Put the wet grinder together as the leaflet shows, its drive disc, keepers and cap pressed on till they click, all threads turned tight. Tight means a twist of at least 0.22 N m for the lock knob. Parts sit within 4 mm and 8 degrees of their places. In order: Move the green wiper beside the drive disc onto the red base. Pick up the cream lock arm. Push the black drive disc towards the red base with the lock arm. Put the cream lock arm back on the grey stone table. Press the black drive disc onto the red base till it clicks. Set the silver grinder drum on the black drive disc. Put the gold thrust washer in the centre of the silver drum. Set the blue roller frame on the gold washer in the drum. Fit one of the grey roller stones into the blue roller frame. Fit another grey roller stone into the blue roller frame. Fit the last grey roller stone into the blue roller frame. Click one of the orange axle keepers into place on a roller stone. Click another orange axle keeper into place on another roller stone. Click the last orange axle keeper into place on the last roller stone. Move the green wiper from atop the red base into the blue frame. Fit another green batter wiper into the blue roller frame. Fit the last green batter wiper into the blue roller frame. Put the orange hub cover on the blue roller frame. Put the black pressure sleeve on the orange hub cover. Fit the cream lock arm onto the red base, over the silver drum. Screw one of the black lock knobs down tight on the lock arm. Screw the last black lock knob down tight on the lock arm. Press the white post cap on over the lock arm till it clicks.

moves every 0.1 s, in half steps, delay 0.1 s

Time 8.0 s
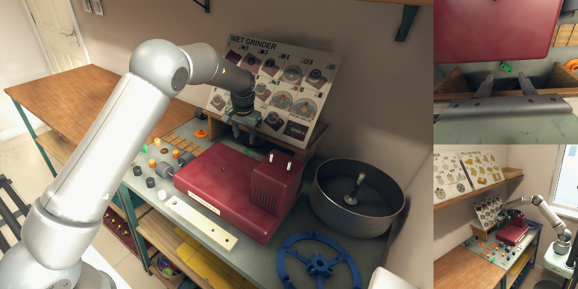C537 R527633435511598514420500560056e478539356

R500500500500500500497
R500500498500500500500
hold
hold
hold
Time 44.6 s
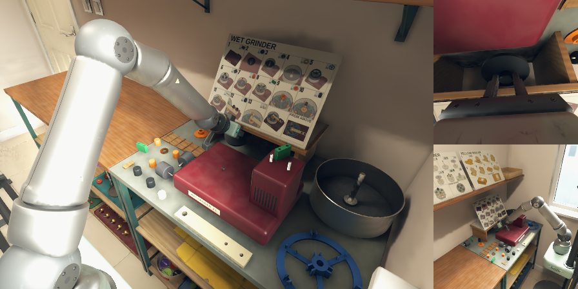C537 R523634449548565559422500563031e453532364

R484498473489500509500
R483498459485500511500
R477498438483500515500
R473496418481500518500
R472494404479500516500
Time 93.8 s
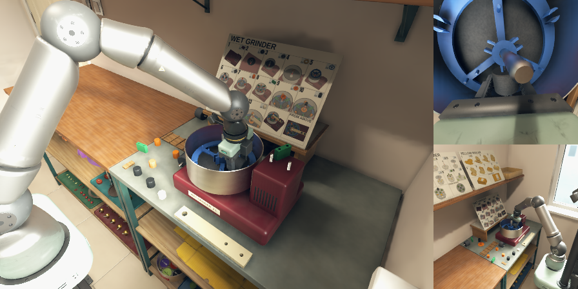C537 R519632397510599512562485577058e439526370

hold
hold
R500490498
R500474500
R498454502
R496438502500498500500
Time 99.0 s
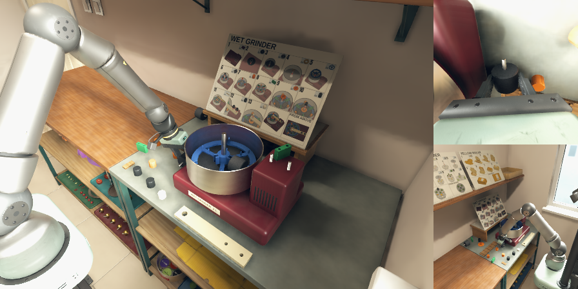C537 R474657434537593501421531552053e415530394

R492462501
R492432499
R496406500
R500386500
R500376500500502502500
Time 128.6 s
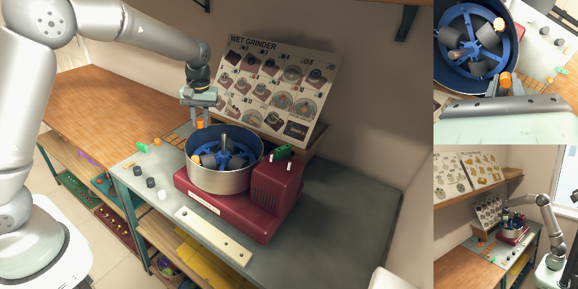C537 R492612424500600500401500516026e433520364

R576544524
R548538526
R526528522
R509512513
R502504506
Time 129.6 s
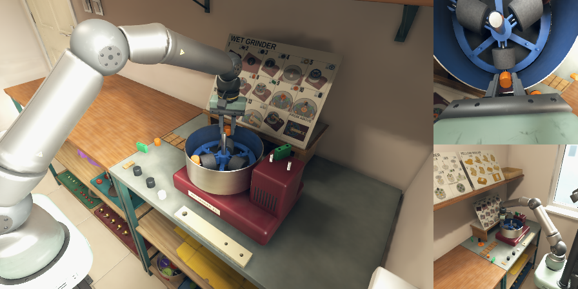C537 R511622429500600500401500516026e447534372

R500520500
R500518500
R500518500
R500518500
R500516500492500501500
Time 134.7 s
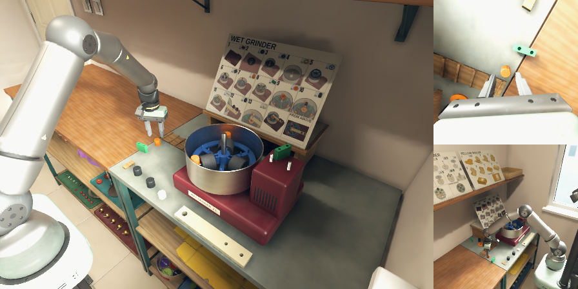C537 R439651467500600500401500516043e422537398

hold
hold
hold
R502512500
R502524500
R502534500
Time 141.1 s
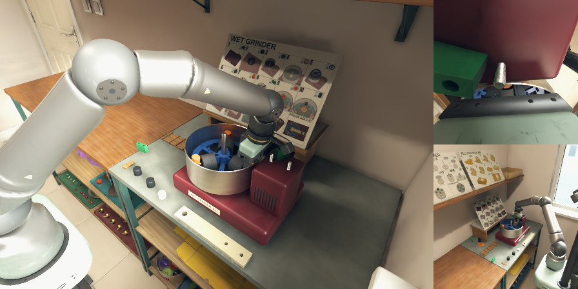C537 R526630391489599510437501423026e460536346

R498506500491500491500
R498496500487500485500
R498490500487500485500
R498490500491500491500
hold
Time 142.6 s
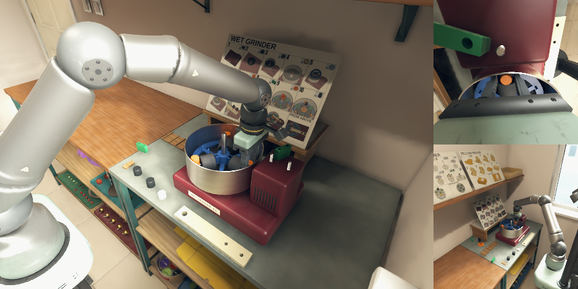C537 R526624391500600500436500423037e454531350

R493438493500528500500
R489436489500546502500
R487440487500558502497
R485442487500562500500
R489446485500562500500
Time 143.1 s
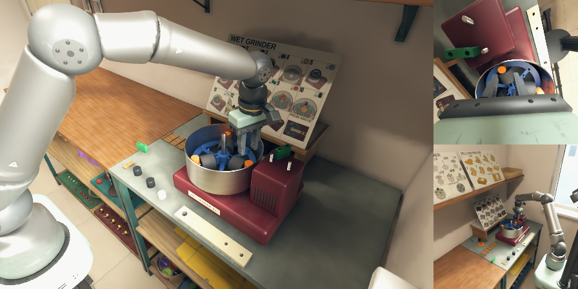C537 R523608388500600500412500453034e446525349

R495452484500564500500
R503458486500564500500
R513464485500562502500
R527472484500562502500
R545486484498562500500
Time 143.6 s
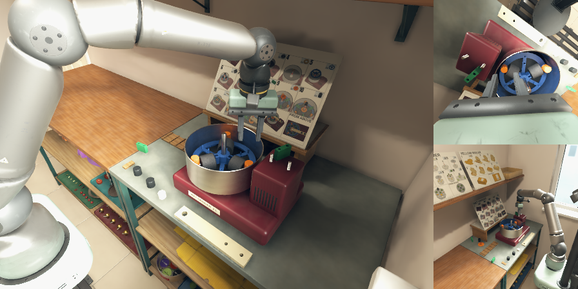C537 R524595384500600501401500513034e441521350

R557498487500564500497
R560510495500562500500
R558514503500562500500
R555516512500562500500
R549516512500558500500
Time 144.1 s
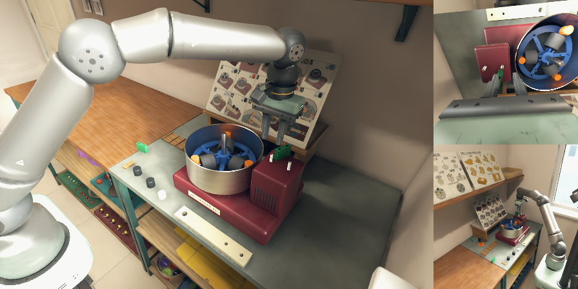C537 R540596383500600500426500567031e452531355

R539516513500548500500
R525512510500532500500
R512506505500514498500
hold
hold
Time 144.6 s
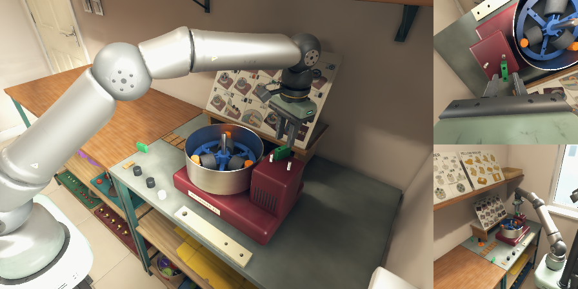C537 R547599385500600500451500587031e461541359

hold
hold
R500510496
R500520494
R502528496
R500534498
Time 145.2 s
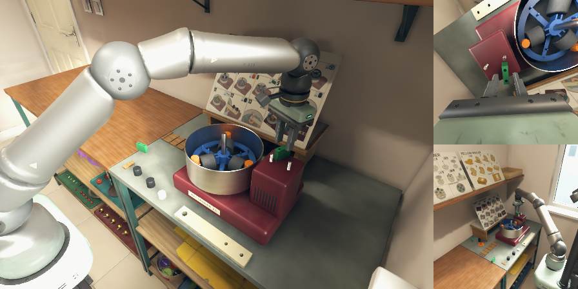C537 R547601385500600500450500587031e460540359

R500532500
R500522500
R500510500
hold
R500500500
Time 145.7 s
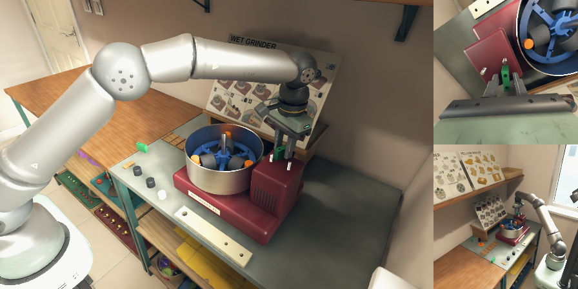C537 R547608384500600500450500587031e461541359

R500500500500500500469
hold
hold
hold
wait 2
R497486506
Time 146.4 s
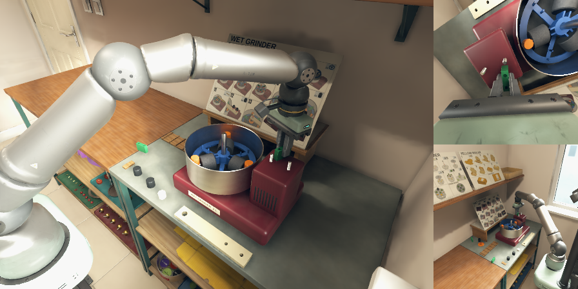C537 R547608384500600500450500587013e461541359

R489470515
R471464537500504500500
R453468560500506500500
R436480581500508502500
R429496590500510502500
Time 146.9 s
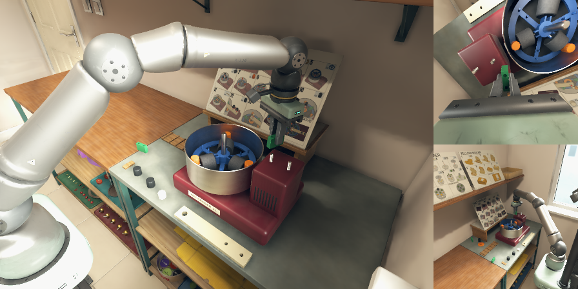C537 R541601392500600500452500588013e456536362

R438524579500510500500
R451552562500508500500
R469574539500508500500
R484582521500510500500
R493566509
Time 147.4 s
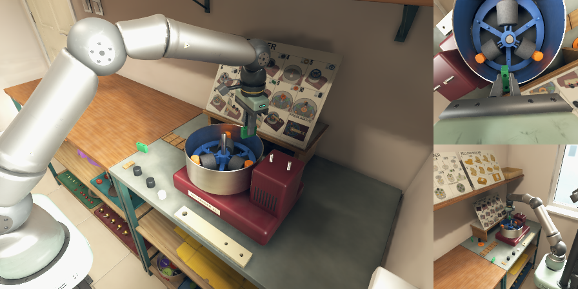C537 R526611411500600500460500592013e448533370

R498544502502504500500
R500520500
R500506500500500500500
hold
hold
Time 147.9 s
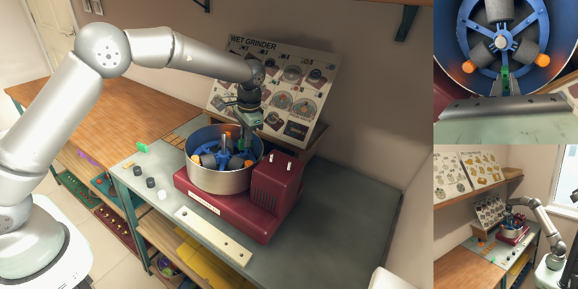C537 R525621412500600500464500593013e449535372

hold
R500508500
R498516502
R498520502
R500518500500498500500
R500520500
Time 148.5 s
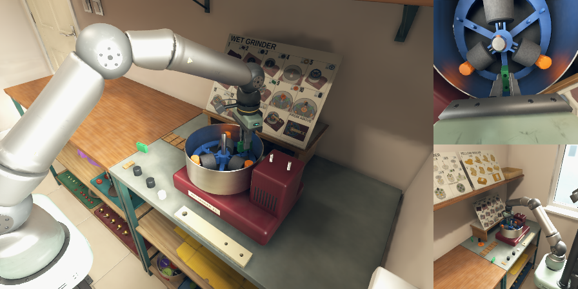C537 R525624413500600500464500593013e449536372

R500520500
R500514500
hold
hold
R500500500498500500511
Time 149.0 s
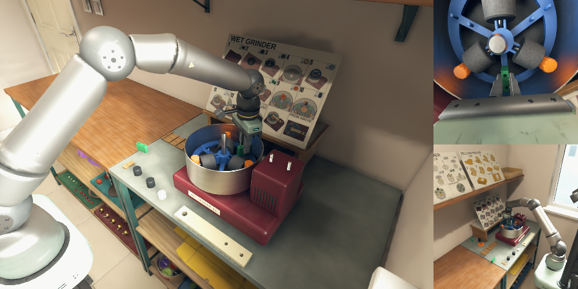C537 R525628413500600500463500593013e450537373

hold
R500502500500500500500
R500500500
R500496500
R500482500
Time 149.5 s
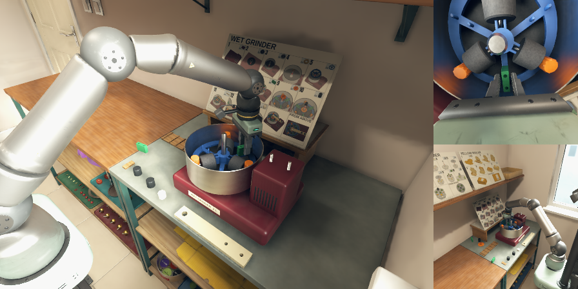C537 R525628413500600500463500593024e451537373

R498466500
R488458505500504500500
R475458512500506500500
R450462522500512500500
R424466532500518500500
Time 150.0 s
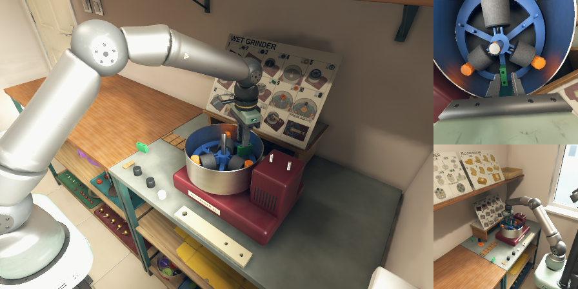C537 R522619414500600500465500594024e447533372

R405464542500522500500
R395462547500524500503
R391466547500524500500
R389474547500526502500
R390490549500526502500
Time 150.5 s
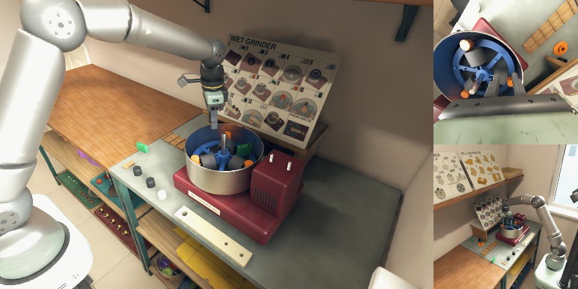C537 R496610425501600500486500599027e429522372

R388506549500526502500
R390524549500528500500
R395540547500530500500
R401556544500528502500
R405568542500528500503
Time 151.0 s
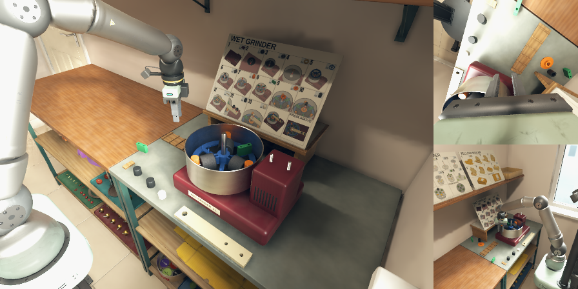C537 R466613438500600500512500599027e414517374

R411576539500526500500
R413580537500524500500
R417580537500524500500
R417580535500524500500
R424574532502522500500
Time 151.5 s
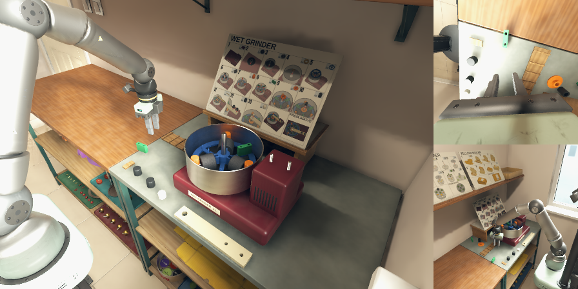C537 R441634449500600500537500593030e407522385

R436562527502520500500
R455544520500514502500
R471528514500508502500
R487512507
hold
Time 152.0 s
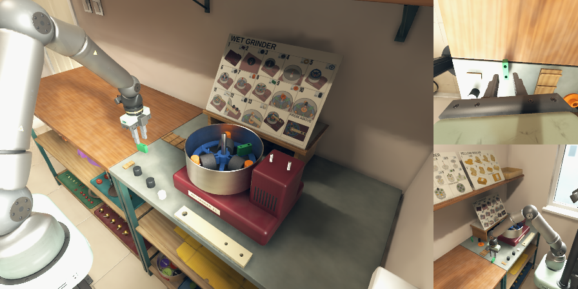C537 R425649456500600500551500586030e401528395

R500500500
hold
hold
hold
R502508500500502500500
R502520500
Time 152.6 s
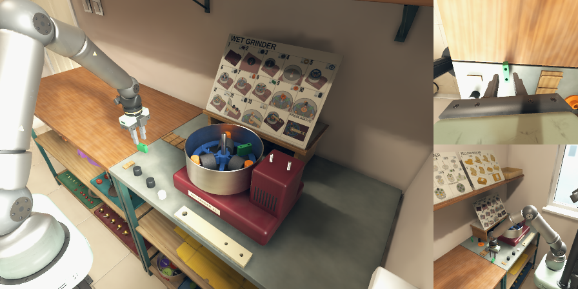C537 R425650456500600500551500586030e401528395

R502530500
R500534500
R500530500
R500520500
R500510500
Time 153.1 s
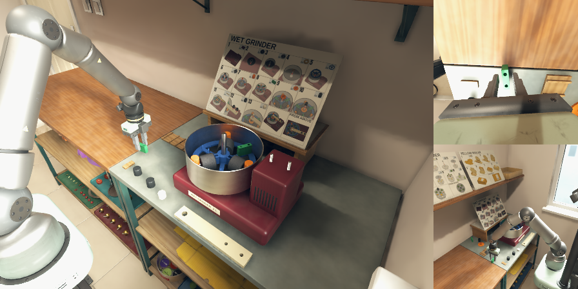C537 R425658456500600500552500585030e402532399

hold
hold
R500500500500500498470
hold
R500500500500500500500
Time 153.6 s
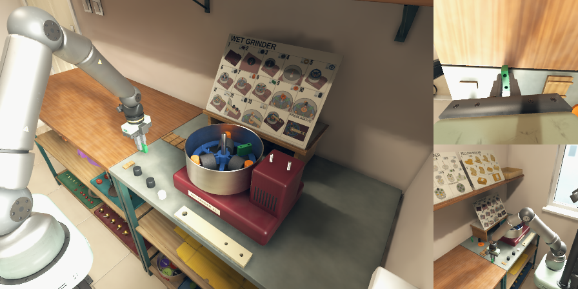C537 R425658456500600500552500585013e402533400

hold
hold
hold
R500484500
R500462500
R500434500500502500500
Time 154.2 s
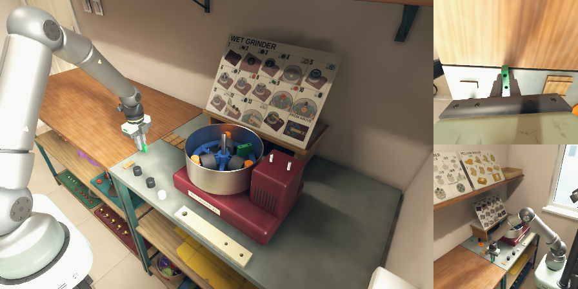C537 R425657456500600500552500585013e402532399

R500412500
R504392498500502500500
R509382493500504500500
R523382486
R538386479498502500500
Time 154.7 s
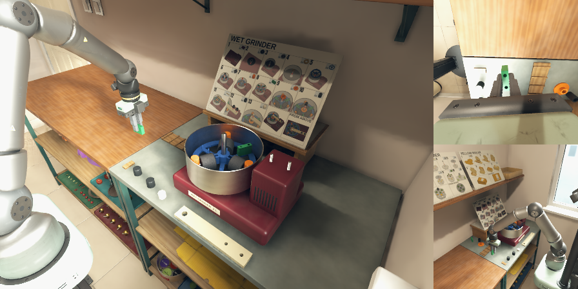C537 R426632456500600501554499584013e399521386

R550392472498504500500
R558398467
R571412458500504500500
R584428451
R596448446500502500500
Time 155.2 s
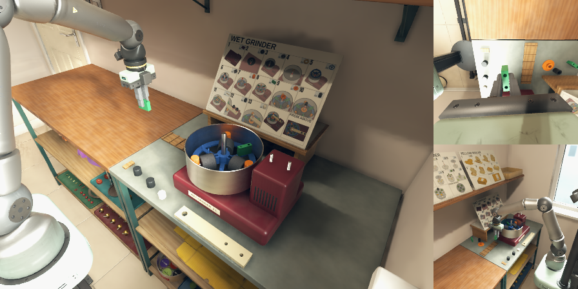C537 R441602447500600500556500583013e401513372

R602466443500504500500
R605482439
R607496439498504500500
R607512439
R604530441500504500500
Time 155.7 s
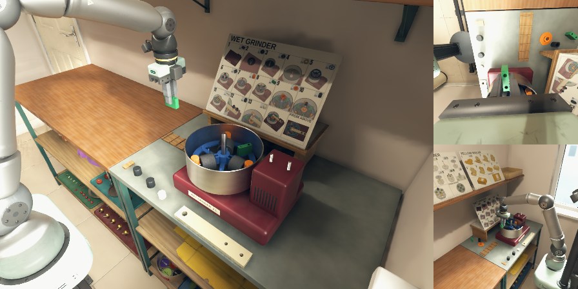C537 R469594431500600500559500581013e408513368

R590556448500504498500
R573580458500504498500
R548590472
R527584484500502498500
R510564495500502498500
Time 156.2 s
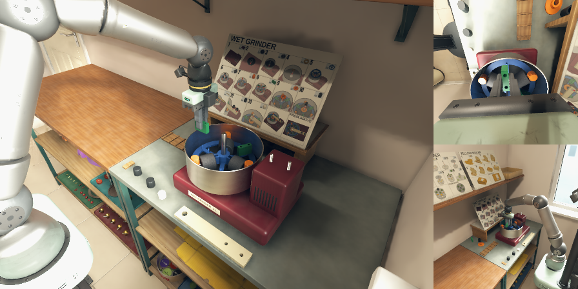C537 R491611418500600500561500579013e421519373

R500542500500502500500
R498520500
R500506500
hold
hold
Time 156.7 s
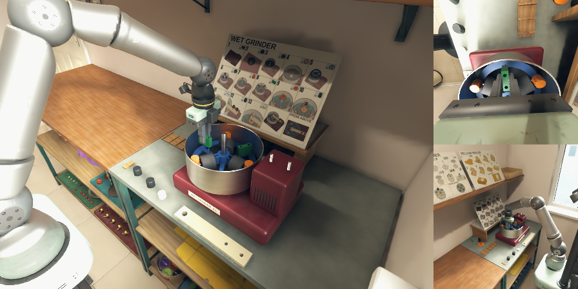C537 R493621417500600500563500578013e424521376

hold
R500508502
R500516502
R500520502
R500518502
R500520500
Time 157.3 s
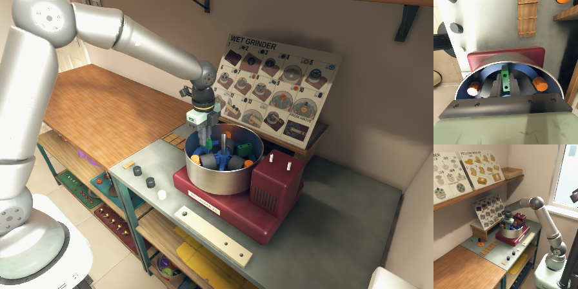C537 R493624418500600500563500578013e424522377

R500520500
R500512500
hold
hold
hold
R500502500500500500511
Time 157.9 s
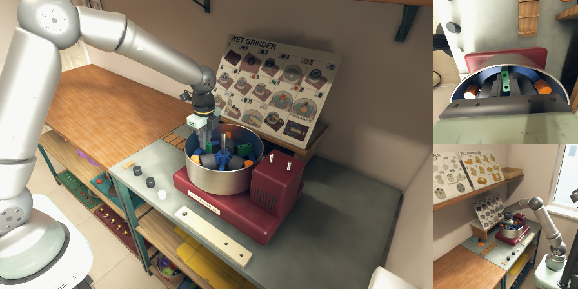C537 R493628418500600500562500578013e425523378

hold
hold
hold
R500494500
R500480500
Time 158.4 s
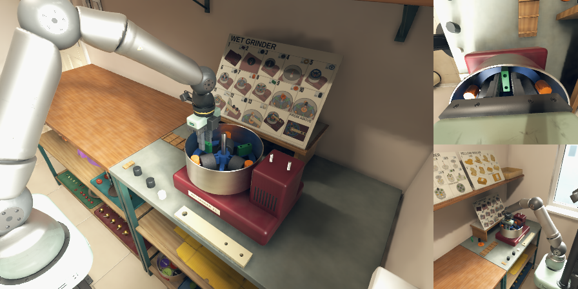C537 R493628418500600500562500578024e426523378

R500460500
R500440500500496496500
R498434504500492494500
R495444518500490494500
R493460539499488492500
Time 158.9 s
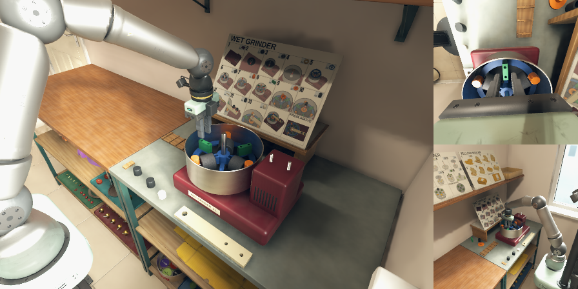C537 R492614419503600500559498580024e421520374

R488474569497482488500
R482482594497474484503
R477490612496470480500
R476494618496468480500
R476500620497470482500
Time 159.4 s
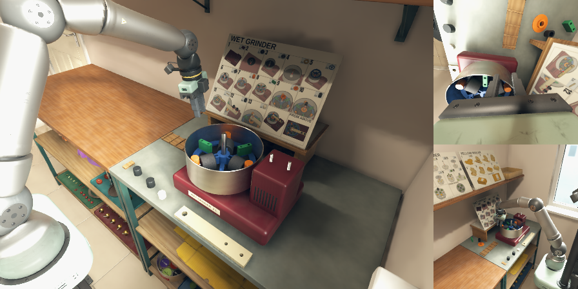C537 R488608442517598499539494592027e417522381

R478504620499472482500
R480512620498472480500
R488524617496470480500
R499540614496468480500
R511554609498468478503
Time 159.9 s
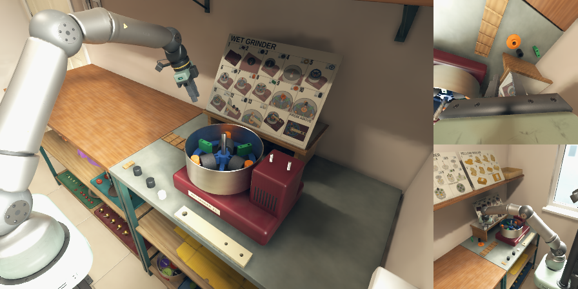C537 R483612475534594503511493599027e414534398

R520570599498468478500
R529582588498468480500
R538590575498470480500
R543594563499474482500
R540588551499476484500
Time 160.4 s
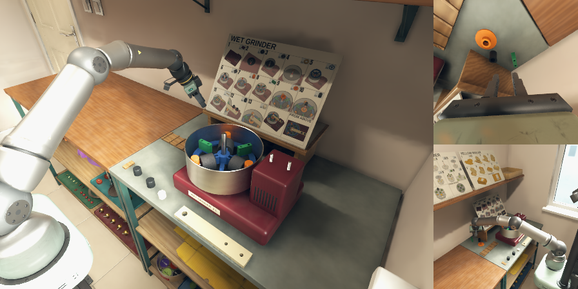C537 R490633500549586513480497598030e417558415

R535572539499480488500
R526548526499486492500
R517530515502492494500
R507514507502496496500
R502504502
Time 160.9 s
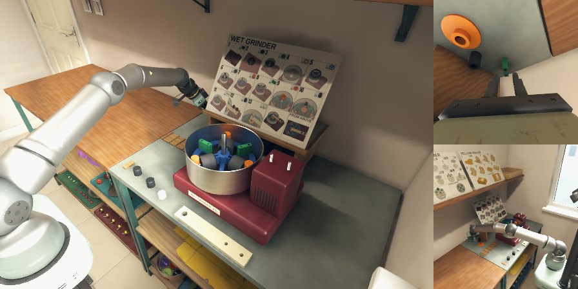C537 R496648508554582519467500594030e422577420

hold
hold
hold
R508510501
R516522503
R522532504
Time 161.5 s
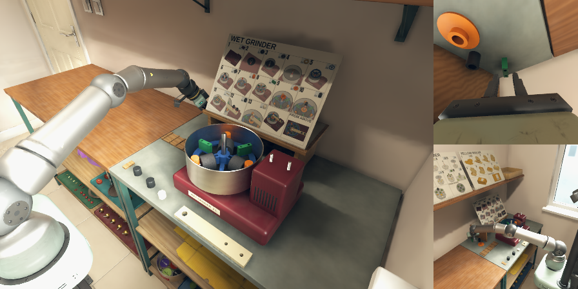C537 R498649509554582519467500594030e423578421

R523532506
R519530508
R517524507
hold
hold
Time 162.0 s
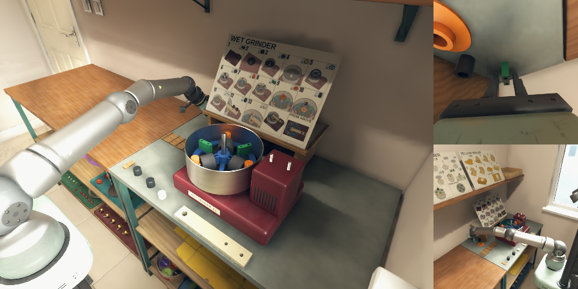C537 R503657510554582519467500594030e429592421

R500500500
R500502500500500500470
hold
hold
hold
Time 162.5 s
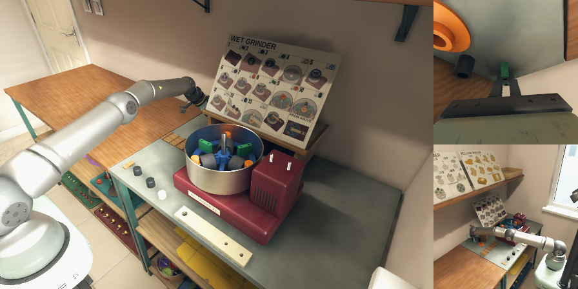C537 R503657510554582519467500594013e429593421

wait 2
R494484497
R488464495
R488430497
R494408498
R492388495
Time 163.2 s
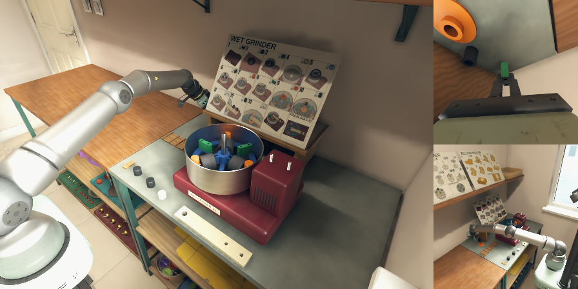C537 R501646510554582519467500594013e426583421

R479382492500498500500
R455390484500490500500
R430404474498480500500
R419414463498476500500
R418420451500476500500
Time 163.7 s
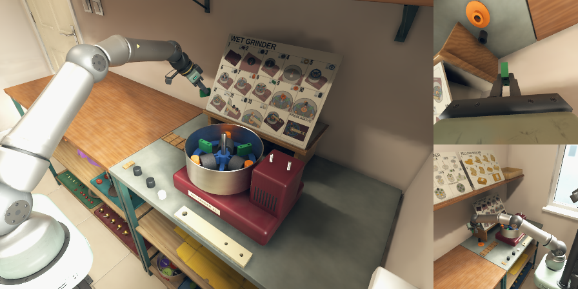C537 R491619506553582524459500591013e418556414

R432434427500476502500
R452448402498474502500
R477466386498472500500
R492480378498472500500
R504490375498474502500
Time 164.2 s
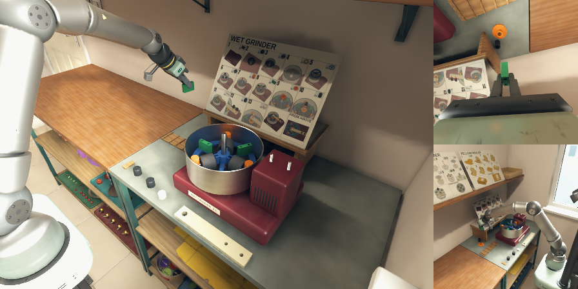C537 R475602480545581538435500576013e408524388

R512496375498476502500
R518500374498478502500
R518502374498478502500
R518502378500478500500
R517502384500478500500
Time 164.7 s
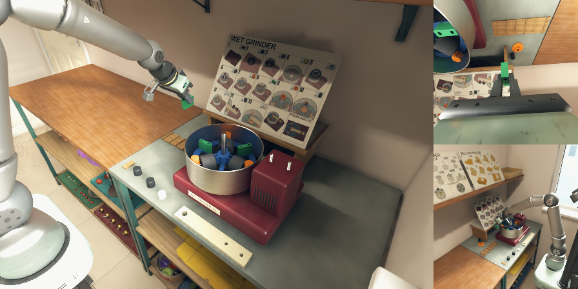C537 R478601446534582546420500560013e410510358

R519504386498478500500
R523506384498476500500
R529512383500474502500
R537522387500474502500
R549536394500474500500
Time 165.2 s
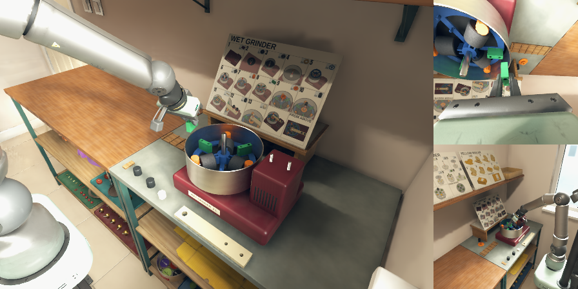C537 R485603413523582553409500541013e407507341

R560546401500474498500
R565554416500474500500
R563556437498478500500
R553548458498484498500
R536532475500490498500
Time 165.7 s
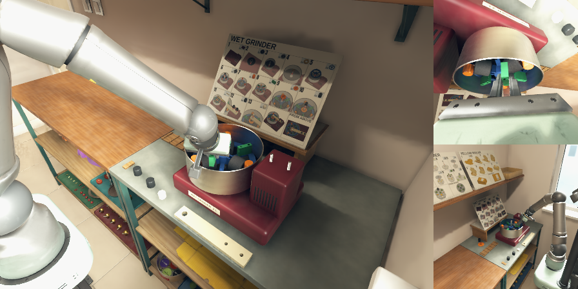C537 R501617391511582556402500519013e425511337

R519518488
hold
R500500500
hold
hold
R500508500
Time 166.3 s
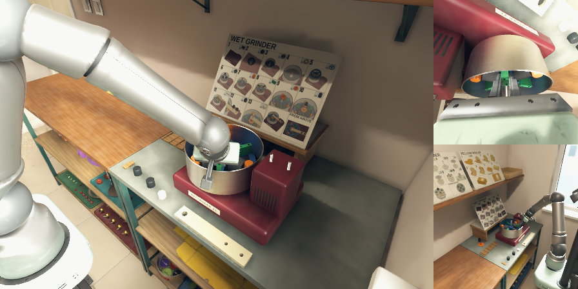C537 R505620388510582557401501516013e432514336

R502516500502498500500
R502520500
R500520500
R500520500
R500520500
